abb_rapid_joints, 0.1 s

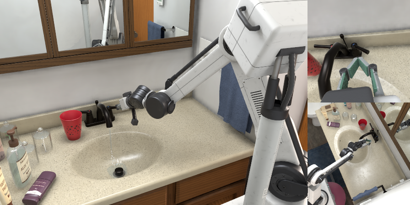R joints -28 29 137 -28 39 34, 762 304 119, 82 10 -56, 12 -99 0, 0. Torso joints 230. Camera -409 690 774, 80 -39 -46, -44 -90 0
MoveAbsJ [-27.8,28.5,136.6,-27.8,39.3,34.3], vmax, fine, tool0;
g_MoveTo 0.0;
Set_torso [230.2];

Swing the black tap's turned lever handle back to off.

MoveAbsJ [-27.1,32.6,138.2,-27.6,38.7,33.6], vmax, fine, tool0;
